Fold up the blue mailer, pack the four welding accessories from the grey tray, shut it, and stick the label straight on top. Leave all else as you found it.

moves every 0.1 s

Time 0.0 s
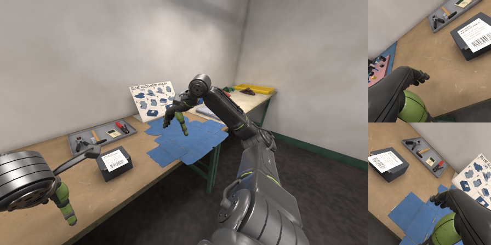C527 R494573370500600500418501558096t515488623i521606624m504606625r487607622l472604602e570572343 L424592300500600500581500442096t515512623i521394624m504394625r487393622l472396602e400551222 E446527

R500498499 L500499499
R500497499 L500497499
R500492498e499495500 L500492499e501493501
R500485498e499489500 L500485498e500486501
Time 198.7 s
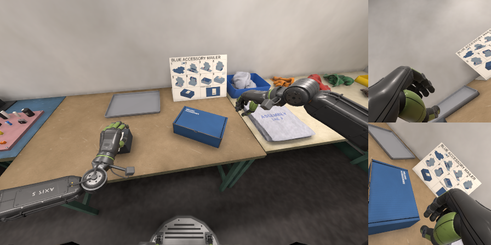C546 R568598357491598516451482585016t515532624i521562626m504562625r488563622l473566609e630566270 L439612340502555583499583445026t515474625i521432625m504432625r488432621l473430609e376579250 E500546

B460493557
B468495545
B478497531
B490499514
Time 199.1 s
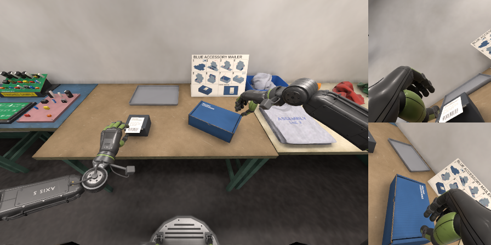C546 R568598358491598516451482585016t515532624i521562626m504562625r488563622l473566609e629566271 L439612340502555583499583445026t515474625i521432625m504432625r488432621l473430609e376579252 E500546

hold
hold
hold
hold
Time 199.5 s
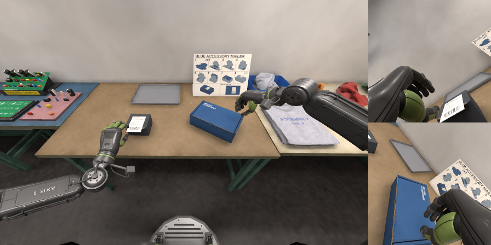C546 R568599357491598515451483585016t515532624i521562626m504562625r488563622l473566609e629566269 L439613340502556583499583444026t515474625i521432625m504432625r488432621l473430609e376579250 E500546

hold
hold
hold
hold
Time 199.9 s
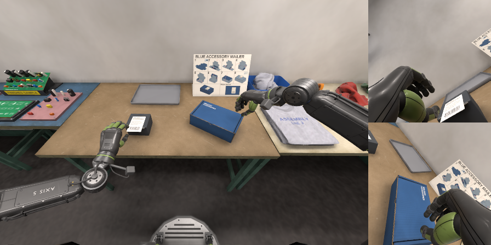C546 R568599358491598515451482585016t515532624i521562626m504562625r488563622l473566609e629566270 L439613340502556583499583444026t515474625i521432625m504432625r488432621l473430609e376579250 E500546

hold
L500515503
L500530507i500501500m500501500r500501500l500501500
L500533512
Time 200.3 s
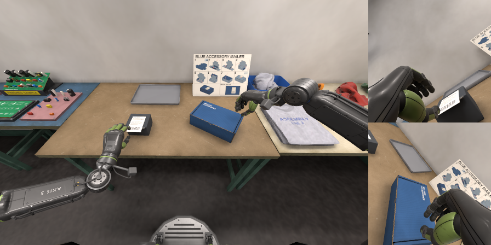C546 R568599358491598515451482585016t515532624i521562626m504562625r488563622l473566609e629566270 L439619342502556583499583444026t515474625i521433625m504433625r488432621l473430609e377583252 E500546

L500526515t500499500m499500500l500501500
L500517518m500501500
L501510520
L501504520
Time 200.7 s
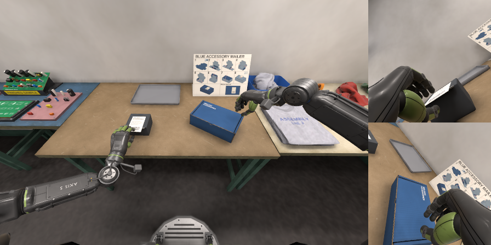C546 R568599358491598515451482585016t515532624i521562626m504562625r488563622l473566609e629566269 L439628350502555583499583445024t515473624i521433625m504434625r488433621l473431609e381590256 E500546

L501502518
L500500510
hold
L499498499
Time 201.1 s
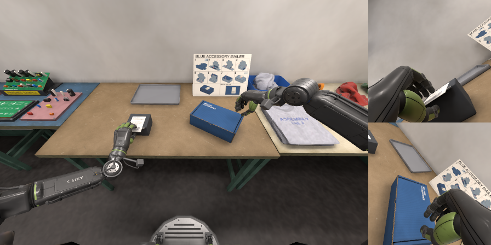C546 R568599357491598515451482585016t515532624i521562626m504562625r488563622l473566609e629566269 L440629355502556583499583444024t515473624i521433625m504434625r488433621l473431609e383591258 E500546

Lt500495500i500505500m500505500r500505500l500505500
hold
Lt500495500i500505500m500505500r500505500l500505500
Lt500495500i500505500m500505500r500505500l500505500
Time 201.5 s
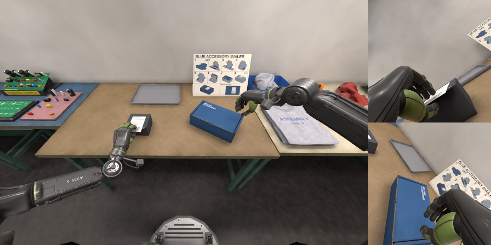C546 R568599357491598515451482585016t515532624i521562626m504562625r488563622l473566609e629566269 L439629355502556583499583444014t515468625i521439625m504439625r488438621l473436609e383591258 E500546

Lt500495500i500505500m500505500r500505500l500505500
Lt500495500i500506500m500505500r500505500l500505500
Lt500495500i500506500m500505500r500505500l500505500
Lt500495500i500506500m500505500r500505500l500505500
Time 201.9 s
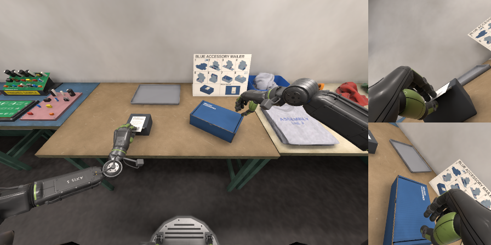C546 R568599358491598515451482585016t515532624i521562626m504562625r488563622l473566609e629566269 L440629355502556583499583444003t515463625i521445626m504445626r488444622l473442609e383591258 E500546

Lt500494500i500503500m500501500r500505500l500505500
Lt500495499i500503499m500502499r500507500l500507500
Lt501490496i499505497m500503498r500505500l500505500
Lt501485494i499509496m500505497r500502499
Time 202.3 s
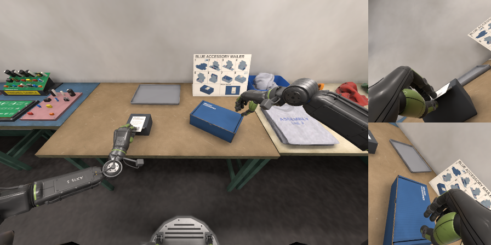C546 R568599358491598515451482585016t515532624i521562626m504562625r488563622l473566609e629566270 L439628355502555583499583445001t515463625i521447625m504446625r487449622l472449609e383591258 E500546

Lt502483493m500504498r501503499
L500500499499501500500
L500496498m501505498r501503499
L500491496t501487495i499508497r500504498e496492500
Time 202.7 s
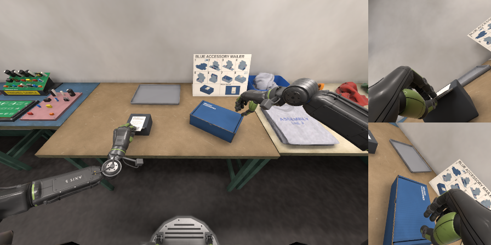C546 R568599358491598515451482585016t515532624i521562626m504562625r488563622l473566609e629566269 L439627355502556583498583444000t516459624i521447625m504447625r488449622l473450609e383591258 E500546

L500487493e495490499
L500484489m500503499
L499479485
L501476481
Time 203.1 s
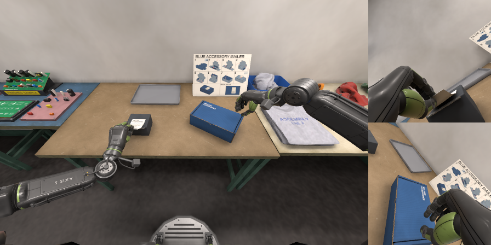C546 R568599357491598515451482585016t515532624i521562626m504562625r488563622l473566609e629566269 L439620350502556583498583444000t515458623i520447625m504447625r488453620l473450609e380586256 E500546

L506475482501499500500
L513475487502499500500
L524475495503499500500
L534475502503499500500
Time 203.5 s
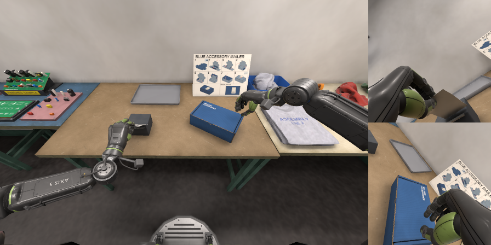C546 R568599358491598515451482585016t515532624i521562626m504562625r488563622l473566609e629566270 L447609346501554584499584446000t515458623i520447625m504447625r488453620l473450609e379585256 E500546

L539476505504499500500e520520528
L537477505504498500500e522518530
L523485502e515512519
L508494499501500500500
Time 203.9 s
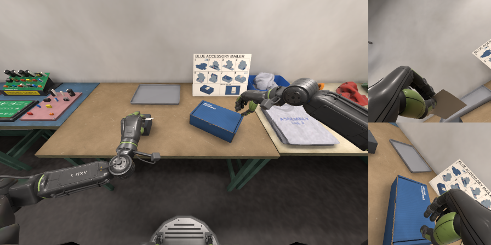C546 R568599357491598515451482585016t515532624i521562626m504562625r488563622l473566609e629566269 L459601348499551586500586449000t515458623i520447625m504447625r488453620l473450609e387592266 E500546

hold
hold
hold
Lt501490496i500508497m500504498
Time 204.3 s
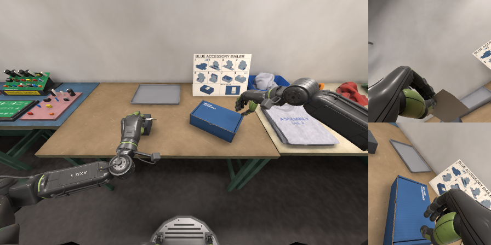C546 R568599358491598515451482585016t515532624i521562626m504562625r488563622l473566609e629566269 L459601348499550587500587450000t515458623i520447625m504447625r488453620l473450609e387592266 E500546

L499500500
hold
hold
hold
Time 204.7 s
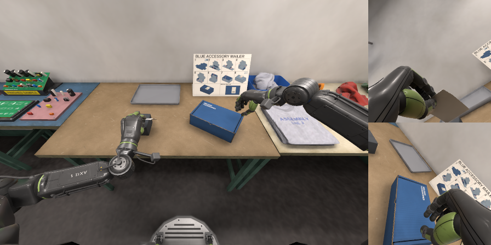C546 R568599358491598515451482585016t515532624i521562626m504562625r488563622l473566609e629566269 L459602348499550587500587450000t515459623i521448625m504447625r488453620l473450609e387592266 E500546

B502500496
B509501485
B518502468
B527502453
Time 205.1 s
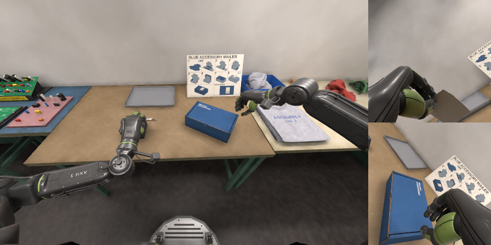C546 R568598358491598516451482585016t515532624i521562626m504562625r488563622l473566609e628566272 L459601348499550587500587450000t515459623i521448625m504447625r488453620l473450609e386592264 E500546

B534502441
B538502434
B540502431
B539502433
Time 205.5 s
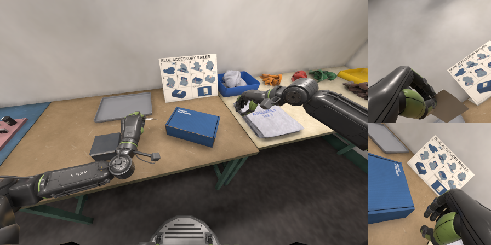C546 R568599358491598515451483585016t515532624i521562626m504562625r488563622l473566609e628566270 L459602348499550587500587450000t515459623i521448625m504447625r488453620l473450609e387592261 E500546

B535502440
B528502450
B520501464
B511501480
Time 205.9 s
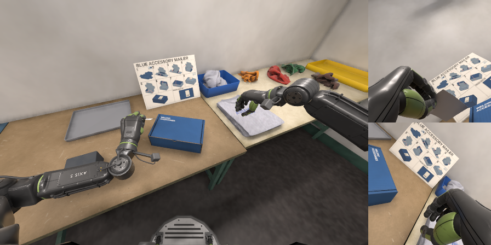C546 R568599357491598515451482585016t515532624i521562626m504562625r488563622l473566609e629566268 L459602347499550586500587450000t515459623i521448625m504447625r488453620l473450609e387592263 E500546

hold
hold
hold
hold
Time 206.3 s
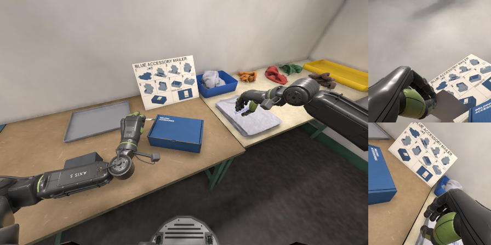C546 R568598357491598516451482585016t515532624i521562626m504562625r488563622l473566609e629566270 L459601348499550587500587450000t515459623i521448625m504447625r488453620l473450609e387592267 E500546

hold
hold
hold
hold
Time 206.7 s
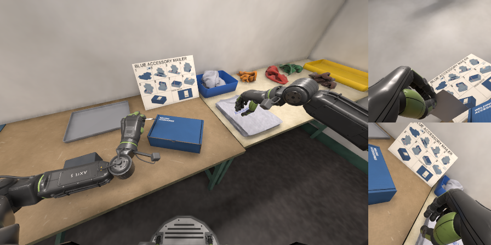C546 R568599357491598515451482585016t515532624i521562626m504562625r488563622l473566609e629566269 L459602348499550587500587450000t515459623i521448625m504447625r488453620l473450609e387592266 E500546

R490503498499492499500 L521497506500504500500
R480509499498485498500 L542495514500509500500
R477512500498482497500 L551494518500511500500e528511530
R478512500498482497500 L551496516500510500500e529508530
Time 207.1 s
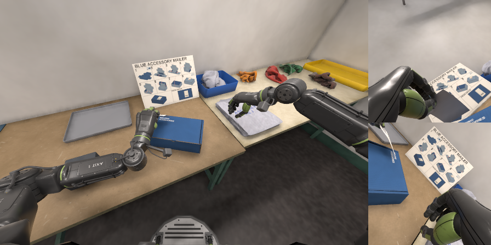C546 R560603357492599511433486573016t515532624i521562626m504562625r488563622l473566609e626568274 L476600354510550586494587450000t515459623i521448625m504447625r488453620l473450609e395596274 E500546

R477510498499481498500 L551500509500508500500e534512526
R476510497499481498500 L550504502501505500500e537516522
R477510498498482497500 L544511499t501490497e537517516
R477511499498482497500 L535517498e532516509
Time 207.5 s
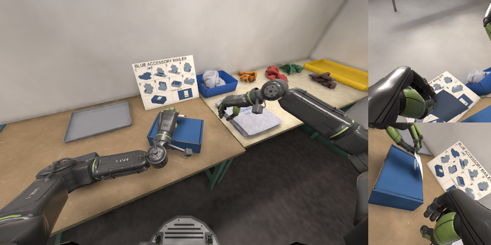C546 R550608357493600506415491552016t515532624i521562626m504562625r488563622l473566609e620571282 L497604356515549586491587451000t515459623i521448625m504447625r488453620l473450609e410602284 E500546

R476510499498482497500 L519520496
R476511498498482497500 L505521493
R475510498498482497500 L497519490
R477509498499483498500 L496518487500501499500
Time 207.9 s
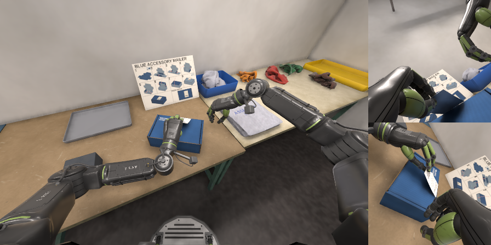C546 R540613356496600501404496527016t515532624i521562626m504562625r488563622l473566609e611574290 L500613353515550586491587451000t515459624i521448625m504447625r488453620l473450609e415608282 E500546

R486505499499490499500 L497518487
L498516489
L499509494
R500499499501500500500 L499503497e499499502
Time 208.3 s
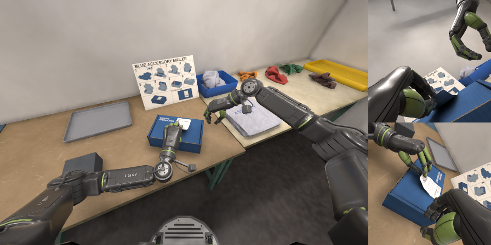C546 R538614356496600500402496522016t515532624i521562626m504562625r488563622l473566609e608575293 L499618349516549586491587451000t515459624i521448625m504447625r488453620l473450609e414610279 E500546

hold
hold
L499498500
hold
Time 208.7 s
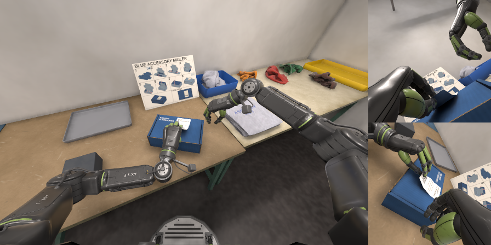C546 R538614356496600501402496522016t515532624i521562626m504562625r488563622l473566609e608574293 L499618349516550585491587451000t515459624i521448625m504447625r488453620l473450609e414610279 E500546

hold
L499498499
hold
hold
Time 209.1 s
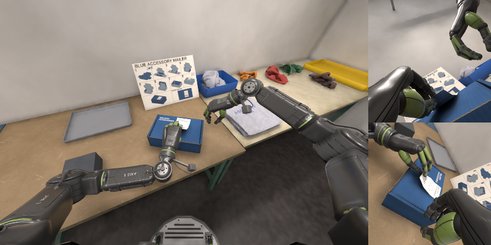C546 R538614356496600501402496522016t515532624i521562626m504562625r488563622l473566609e608574293 L499618349516550585491587451000t515459624i521448625m504447625r488453620l473450609e414609279 E500546

hold
L499498495500499500500
L497498492500498500500
L498499493
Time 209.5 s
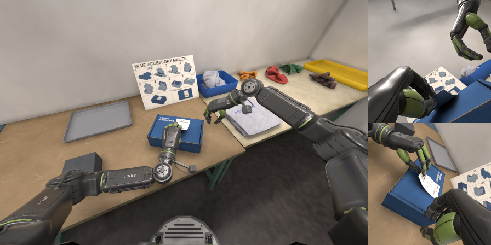C546 R538614356496600501402496522016t515532624i521562626m504562625r488563622l473566609e608574293 L498618347514550586492587451000t515459624i521448625m504447625r488453620l473450609e414610279 E500546

hold
hold
hold
hold
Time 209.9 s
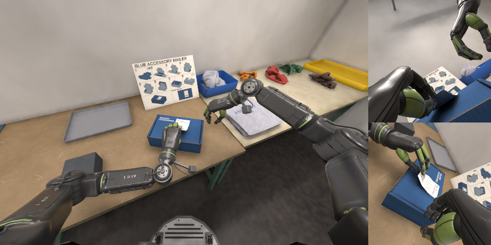C546 R538614356496600501402496522016t515532624i521562626m504562625r488563622l473566609e608574293 L498618347514550586492587451000t515459624i521448625m504447625r488453620l473450609e414610278 E500546

hold
hold
L500500498
hold
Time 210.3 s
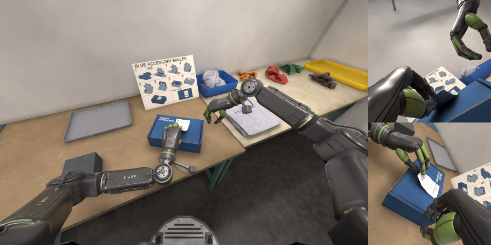C546 R538614356496600501402496522016t515532624i521562626m504562625r488563622l473566609e608574293 L498618347514550586492587451000t515459624i521448625m504447625r488453620l473450609e414610278 E500546

hold
hold
R480501505
R459504510
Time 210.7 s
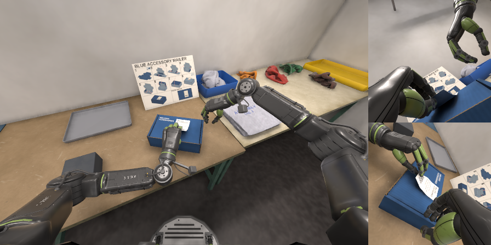C546 R532615358496600501402496522016t515532624i521562626m504562625r488563622l473566609e605575295 L498618347514550586492587451000t515459624i521448625m504447625r488453620l473450609e413610278 E500546

R449505513e464499524
R450504513 L498499500
R452504512 Lt501491497m500505497
R455506511
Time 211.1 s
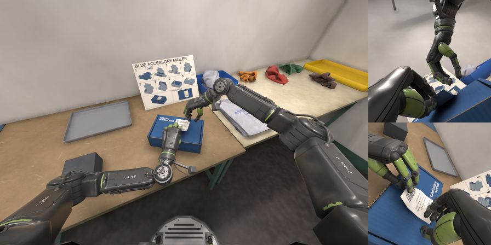C546 R512618363496600500402496522016t515532624i521562626m504562625r488563622l473566609e590575304 L498618347514550586492587451000t515459624i521448625m504448625r488453620l473450609e414610278 E500546

R464510509
R474515506
R486517502
R495514500
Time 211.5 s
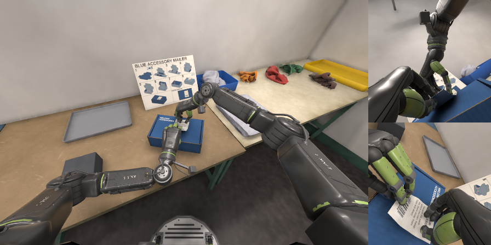C546 R502624366497600501402497522016t515532624i521562626m504562625r488563622l473566609e578578307 L498618347514550586492587451000t515459624i521448625m504448624r488453620l473450609e414610278 E500546

R500508499
R501503499500500500500
hold
Rt499499501
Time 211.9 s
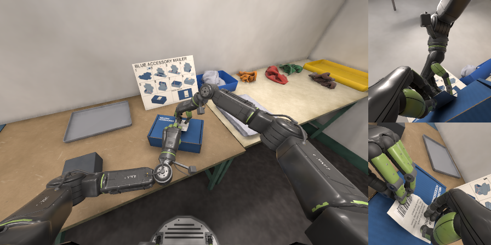C546 R502625366497600501402497522015t516532624i521562626m504562625r488563622l473566609e577578307 L498618347514550586492587451000t515459624i521448625m504448624r488453620l473450609e414610278 E500546

hold
R501504499
R501506499
Rt498498501
hold
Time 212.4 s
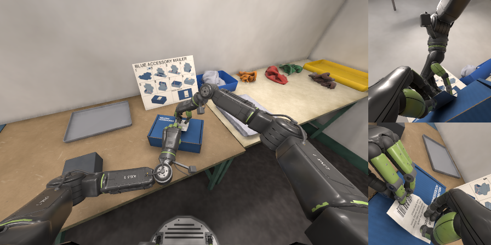C546 R502625367497600501402496522015t516532624i521562626m504562625r488563622l473566609e577578308 L498618348514550586492587451000t515459624i521448625m504448624r488453620l473450609e414610279 E500546

hold
Rt497498500 Lt500495498i500504498m500502499
Lt499500500i500501500m500501500
Lt500502500i500498500m500498500r500498500l500498500
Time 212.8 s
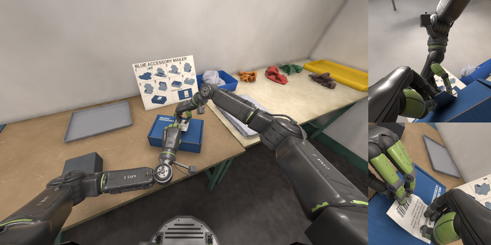C546 R502625367497600501402497522015t516532624i521562626m504562625r488563622l473566609e577578308 L498618348514550586492587451000t515460624i521448625m503448625r488453620l473450609e414610279 E500546

Rt497498500 Lt500504500i500495500m500495500r500495500l500495500
Lt500511500i500490500m500488500r500488500l500485500
Lt500516499i500486500m500488500r500484501l500482500
Rt496498501 Lt500516500m500490501r500488501l500487500
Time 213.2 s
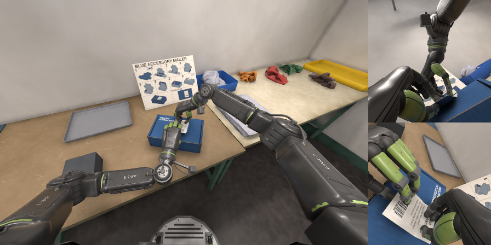C546 R502625366497600501402497522016t516532624i521562626m504562625r488563622l473566609e577578308 L498618348514550586492587451022t515473624i521436625m504436624r488439621l473434609e414610279 E500546

Lt500512499i500493500m500494501r500490501l500493500
Ll500497500
Lr500496500
Rt496497500 Lt499501500
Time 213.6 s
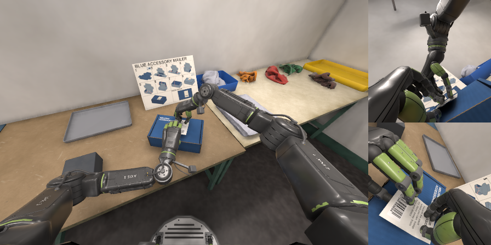C546 R502625366497600501402497522016t516532625i521562626m504562625r488563622l473566609e577578308 L498618348514549586492587451034t516481623i521432625m503432625r488431621l473429609e414610279 E500546

Lt499500500
Lt499498501
Lt499497501
Rt496498501 Lt499496501
hold
